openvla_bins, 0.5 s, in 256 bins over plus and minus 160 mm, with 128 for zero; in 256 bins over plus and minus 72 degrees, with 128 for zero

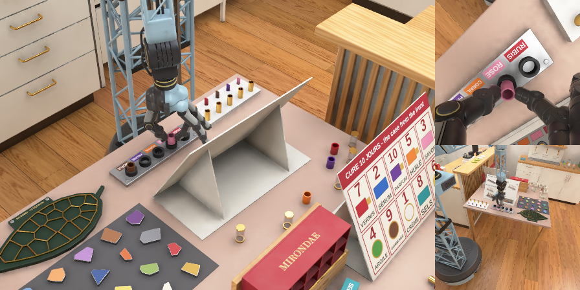R -130 -30 1619, 2 73 68, 100 -6 3, 16, tips 0 -21 175, 30 103 173, 0 19 177, -30 96 176. Base. Camera 1982, 2 -74 -68

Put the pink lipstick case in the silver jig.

128 134 133 128 128 128 3 128 128 128 128 128 128 128 128 128 128 128 128 128 128 128
